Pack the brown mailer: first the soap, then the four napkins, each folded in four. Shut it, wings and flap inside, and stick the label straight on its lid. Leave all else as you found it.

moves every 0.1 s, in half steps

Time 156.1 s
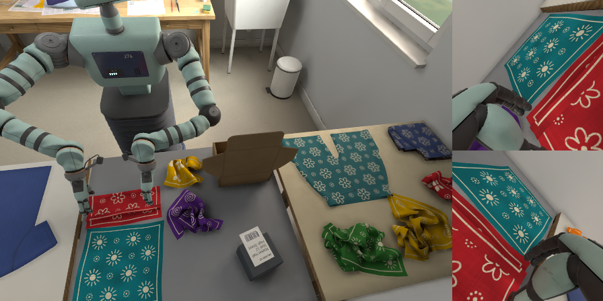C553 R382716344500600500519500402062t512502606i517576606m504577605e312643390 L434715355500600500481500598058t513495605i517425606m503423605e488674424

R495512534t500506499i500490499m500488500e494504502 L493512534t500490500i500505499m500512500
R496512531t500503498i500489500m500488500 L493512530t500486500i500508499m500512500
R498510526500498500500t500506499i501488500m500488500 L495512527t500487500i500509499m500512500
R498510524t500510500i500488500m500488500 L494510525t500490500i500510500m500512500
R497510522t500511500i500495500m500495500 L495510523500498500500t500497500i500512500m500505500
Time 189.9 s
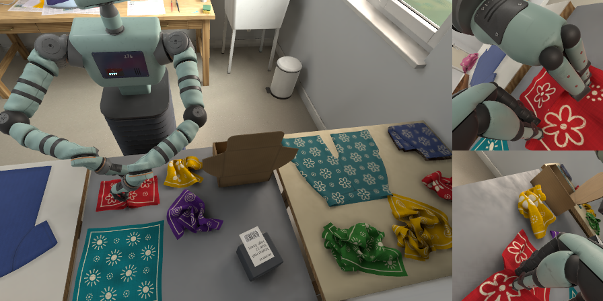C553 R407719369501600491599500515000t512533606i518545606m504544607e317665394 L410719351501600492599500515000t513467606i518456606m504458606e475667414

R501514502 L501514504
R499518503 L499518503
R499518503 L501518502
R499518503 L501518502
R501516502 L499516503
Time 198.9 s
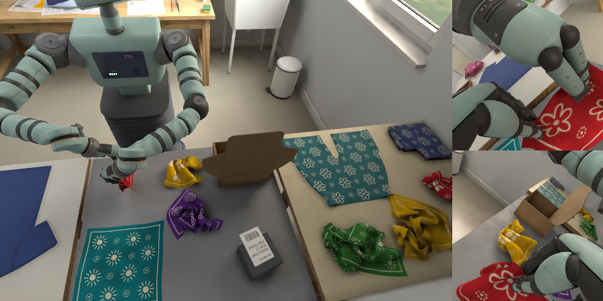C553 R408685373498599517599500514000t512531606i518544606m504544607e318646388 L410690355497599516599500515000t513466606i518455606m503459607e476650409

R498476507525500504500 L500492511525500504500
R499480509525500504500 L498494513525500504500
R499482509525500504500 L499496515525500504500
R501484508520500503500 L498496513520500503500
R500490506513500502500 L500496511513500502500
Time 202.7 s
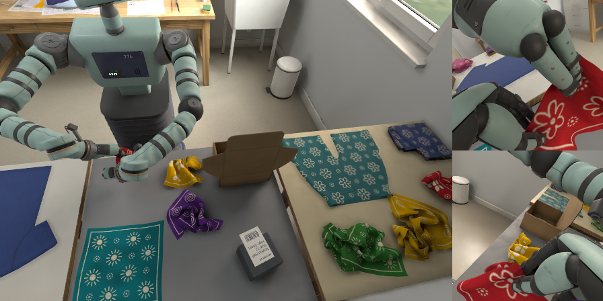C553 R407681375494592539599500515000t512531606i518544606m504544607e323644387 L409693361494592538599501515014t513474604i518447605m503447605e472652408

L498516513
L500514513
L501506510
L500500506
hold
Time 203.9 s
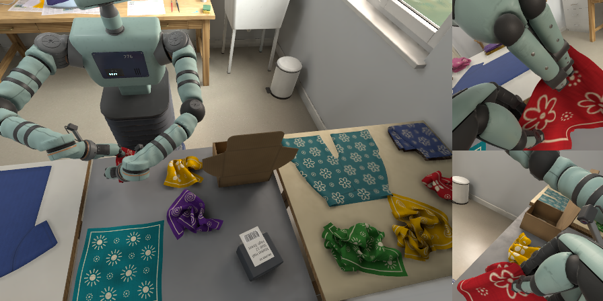C553 R407681375494592539599500515000t512531606i518544606m504544607e323644387 L409696363494592538599501515007t513470605i518450605m503451605e473654409

Lt500495500i500504500m500505500
Lt500496500i500504500m500505500
Lt500495500i500504500m500505500
Lt500495500i500505500m500506500
Lt500493499i500505500m500507499
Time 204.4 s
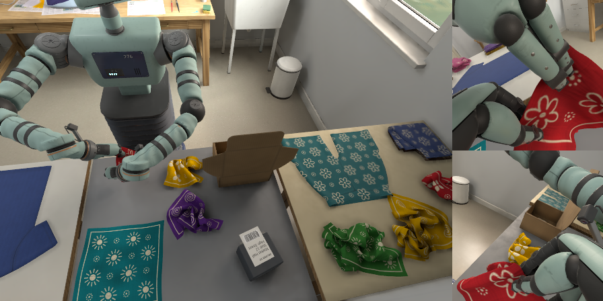C553 R407681375494592539599501515000t512531606i518544606m504544607e323644387 L409696363494592538599501515000t513468606i518454606m503456607e473654409

Lt500496499i500506499
Lt500496499i500508498m501504498
Lt500491497i499505498m501505497
Lt501486496i499506498m501506497
Lt501483495i499508497m500508497
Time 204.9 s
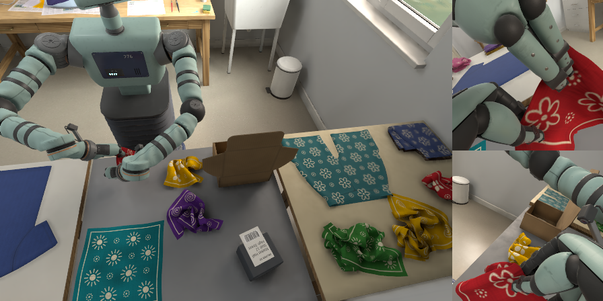C553 R407681375494592539599500515000t512531606i518544606m504544607e323644387 L409696363494592538599501515000t513469606i518457606m503457607e473654409

hold
Lm501508496
Lt501482495
Li498508497
hold
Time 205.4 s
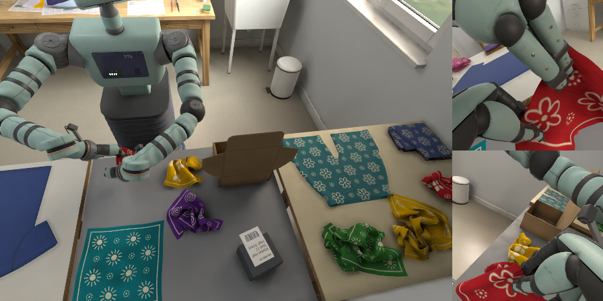C553 R407681375494592539599500515000t512531606i518544606m504544607e323644387 L409696363494592538599501515000t513469606i518457606m504457608e473654409

hold
Lt501481495i499509497m500509496
hold
hold
R500494506496500499500 L501492504496500499500i498510496
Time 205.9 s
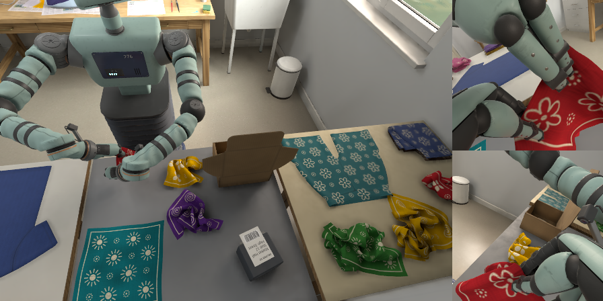C553 R407681375494592538599501515000t512531606i518544606m504544607e323644387 L409696363494592538599501515000t513468606i519457606m502457608e473654409

R500490511489500498500 L499484504491500499500e513488500
R499486515482500496500 L500476506482500498500e524484502
R498482518475500496500 L501468510475500496500
R498478520473500497500 L500464511473500495500
R497480520473500497500 L499464509471500497500
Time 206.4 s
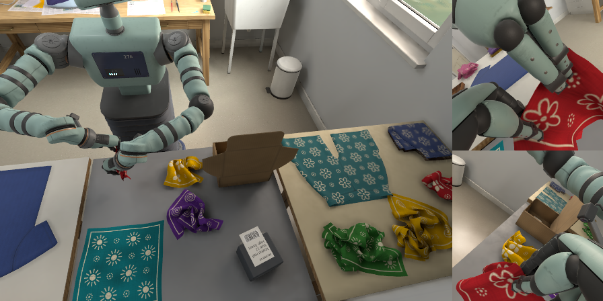C553 R407677379497598519599500514000t512531606i518544606m504544607e318641388 L409689364497598519599500515000t512468606i517456606m502457608e481650411

R497480520473500495500 L499464509471500497500
R498480518473500495500 L499466509473500497500
R498482518473500497500 L499466509473500495500
R498482520473500497500 L499466509473500495500
R498484518475500496500e485482505 L499470509478500497500
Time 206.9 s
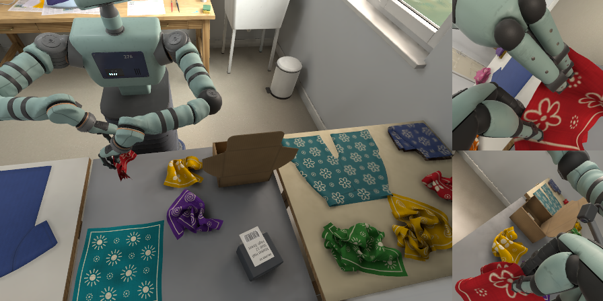C553 R406673382502600493599499514000t512531606i518544606m504544607e312637390 L409680364501600493599500515000t512468606i517456606m502457608e488646413

R498486513482500498500 L500476506482500498500
R499492509491498499500 L499486504489500500500
hold
R501498502500500500500 L501498502
R501496502
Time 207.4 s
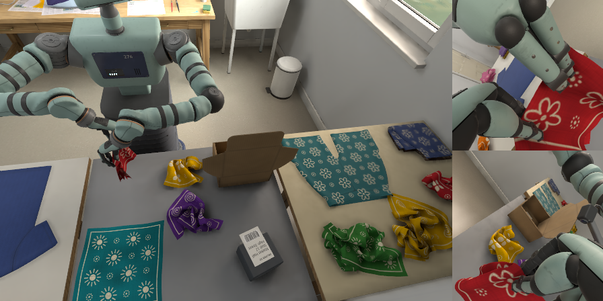C553 R406672383503599487599499515000t512531606i518544606m504544607e310635390 L409678365502599486599501515000t512468606i517456606m502457608e490644414

hold
hold
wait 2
B500502500
B500511500
B499524500
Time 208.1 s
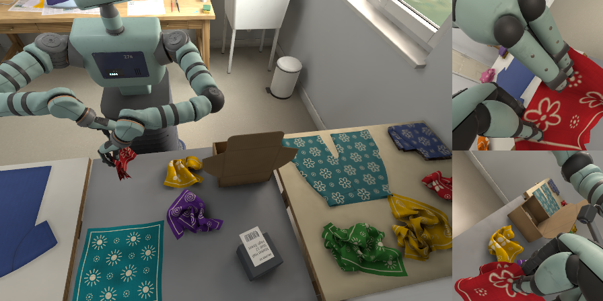C553 R407672383503599487599499515000t512531606i518544606m504544607e312635390 L409678365502599486599500515000t512468606i517456606m502457608e492644414

B499536499
B498546499
B498555500
B498560500
B498562499
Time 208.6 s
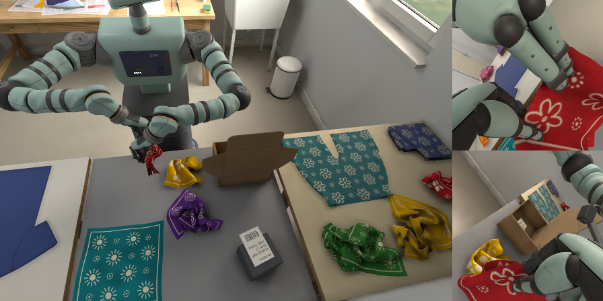C553 R434672389503599487599499515000t512531606i518544606m504544607e338635396 L436678371501599486599501515000t512468606i517456606m502457608e518644419

B498561499
B498556500
B499550500
B499541500
B499529500
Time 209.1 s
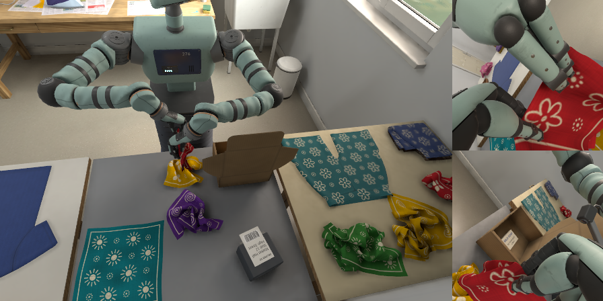C553 R463672395502599487599500515000t512531606i518544606m504544607e366635402 L465678376501599486599501514000t512468606i517456606m502457608e546644424

B499516500
hold
hold
L496496499499500498500
hold
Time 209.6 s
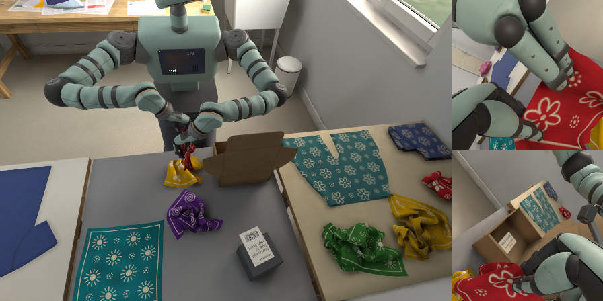C553 R465672395503599487599499514000t512531606i518544606m504544607e370635403 L467678377502599486599500514000t512468606i517456606m502457608e549644425

R508496504498500501500 L508498504
hold
hold
R497498503
hold
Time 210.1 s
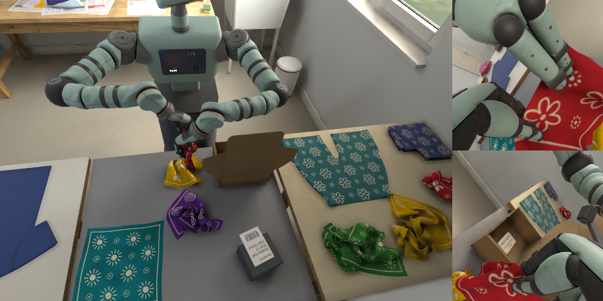C553 R466672395503599486599499515000t512531606i518544606m504544607e370635403 L468678377502599486599500514000t512468606i517456606m502457608e550644425

hold
hold
hold
hold
hold
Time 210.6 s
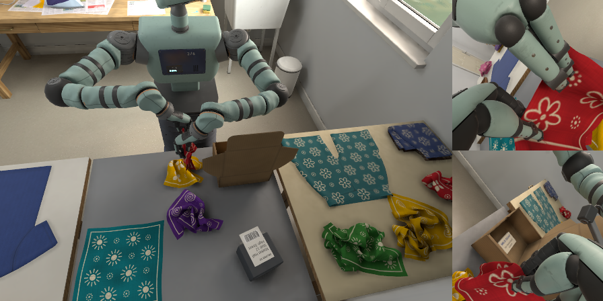C553 R466672395503599486599499514000t512531606i518544606m504544607e370635403 L468678377502599486599500514000t512468606i517456606m502457608e550644425

hold
hold
hold
hold
hold
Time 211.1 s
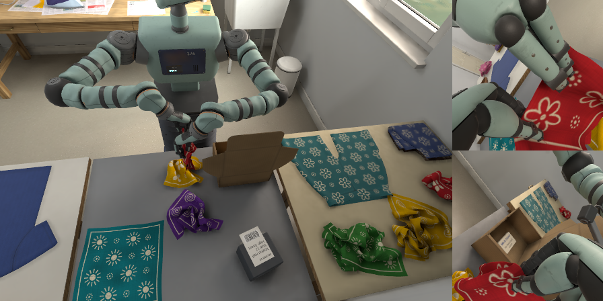C553 R465672395503599486599499514000t512531606i518544606m504544607e370635403 L468678377502599486599500514000t512468606i517456606m502457608e550644425

hold
hold
hold
hold
R511492507 L511492507
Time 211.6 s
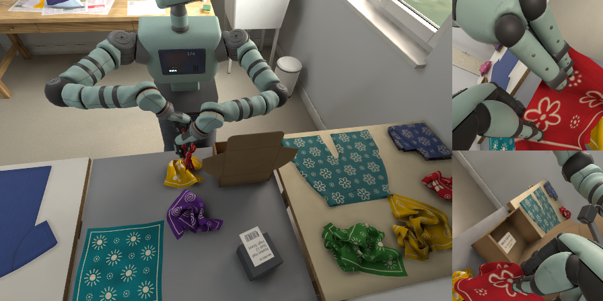C553 R466672395503599486599499514000t512531606i518544606m504544607e370635403 L468678377502599486599500514000t512468606i517456606m502457608e550644425

R523488511500498500500 L525484510500498500500
R537484515 L538480512
R546482518500498500500 L546478516500498500500
R551486518500498500500 L550480516500498500500
R550488516498498501500 L550486516500496500500
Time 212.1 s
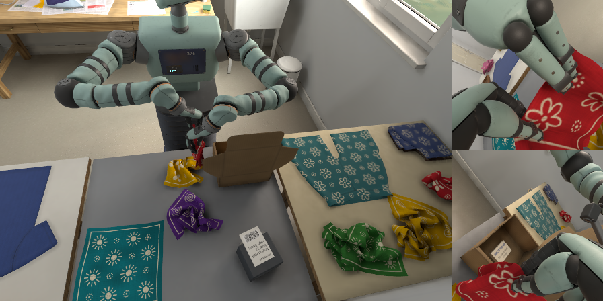C553 R477669399502599486599500516000t512531606i518544606m504544607e379632399 L480674380502599486599500517000t512468606i517456606m502457608e558642430

R548492515500496500500 L550490514
R548494515 L549490513502498499500
R551496514 L551496512502498499500
R553500511 L555500511
R557506512 L559506511
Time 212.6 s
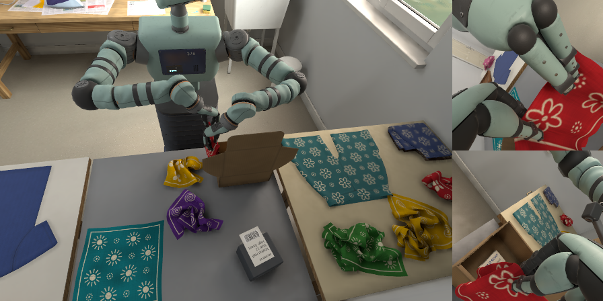C553 R490668402502599487598500518000t512531606i518544606m504544607e394631397 L493673383502599486598500519000t512468606i517456606m502457608e568641439

R560512513 L559512511
R555516511 L554516509
R544520510 L546520509
R528524507497498499500 L528524507
R514528504 L512528504
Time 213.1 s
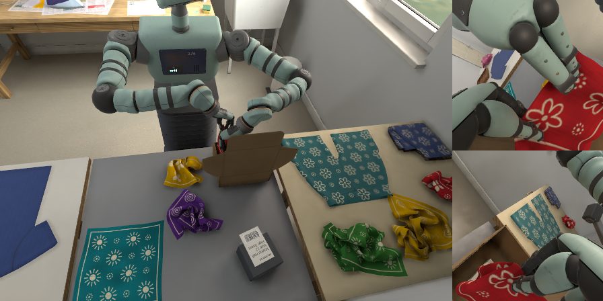C553 R504675404502599486598500519000t512531606i518544606m504544607e407634397 L507679385502599486598500518000t512468606i517456606m502457608e576644448

R503538503 L504538501
R499548503 L501548502
R501554502 L499554503
R501558502 L501556502
R499556504 L501556502
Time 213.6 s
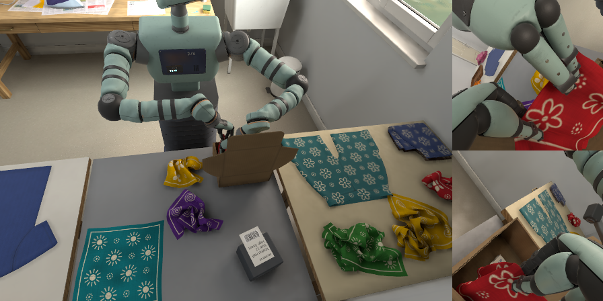C553 R505690404503599486598500519000t512531606i518544606m504544607e408644398 L508694385502599487598500518000t512468606i517456606m502457608e576651450

R501550504 L503552503
R512544504 L512544504
R524536507 L524534507
R525524506 L528524507
R524514507 L524516507
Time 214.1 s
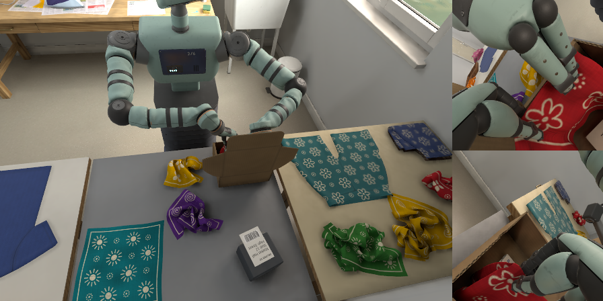C553 R509700405503599486598500519000t512531606i518544606m504544607e413652400 L512704386502599486598500518000t512468606i517456606m502457608e576657454

R513506506 L512506504
hold
hold
R498496501
L498496501
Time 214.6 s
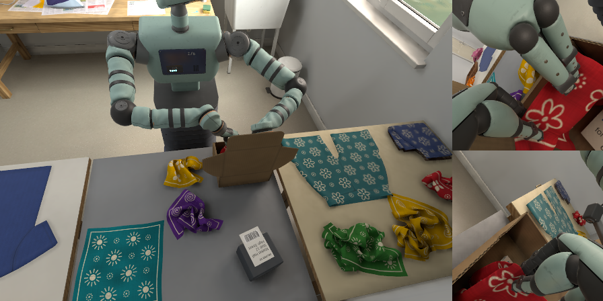C553 R511701405503599486598500519000t512531606i518544606m504544607e415652401 L514705387503599486598500518000t512468606i517456606m502457608e577658455

hold
hold
hold
R496480501 L496480501
R496462501 L496462501
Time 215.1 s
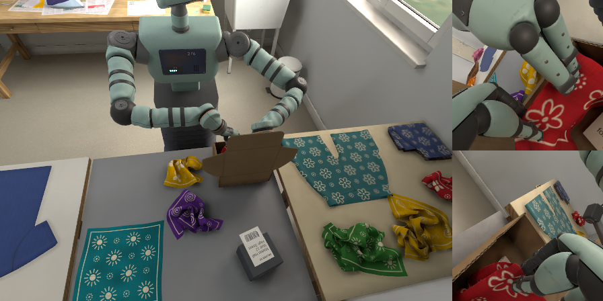C553 R511698405503599486598500519000t512531606i518544606m504544607e415652400 L514703386502599486598500519000t512468606i517456606m502457608e577657454

R494446502 L496446501
R492434503 L494436502
R492432501 L492434501
R490438501 L489438500
R487444500 L487442500
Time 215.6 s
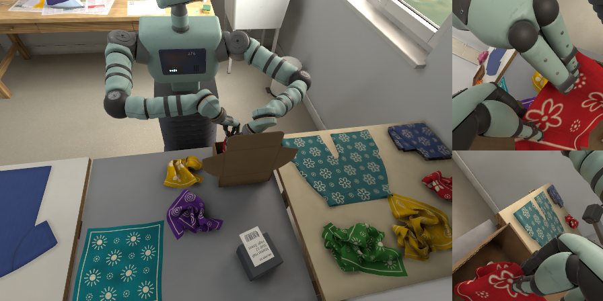C553 R510684405503599486598500519000t512531606i518544606m504544607e413641399 L513688386503599486598500518000t512468606i517456606m502457608e578649452

R485448499 L485448499
R481452500 L480454498
R474456498 L474456498
R459462497 L461460497
R446466496 L445466494
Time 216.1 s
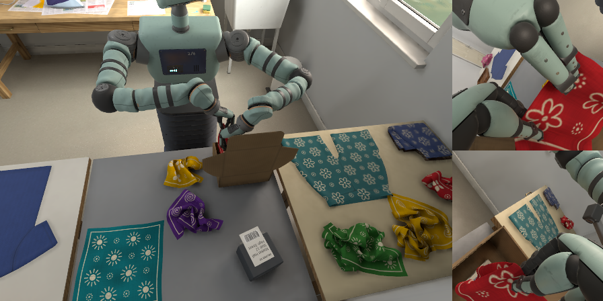C553 R502671404503599486598500519000t512531606i518544606m504544607e407634397 L505676385503599486598500518000t512468606i517456606m502457608e576643448

R438478492 L438478492
R433492491 L435490491
R436502493 L435502491
R442512493 L440512493
R463522496 L463522498
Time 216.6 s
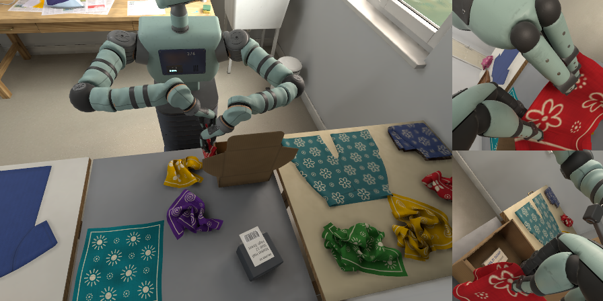C553 R487671401503599486598499519000t512531606i518544606m504544607e391634397 L490676382503599487598500518000t512468606i517456606m502457608e566643437

R484534502 L485536501
R497550503501500502500 L499550503
R503560503 L503560503
R508556504 L507554502
R514546504 L514542504
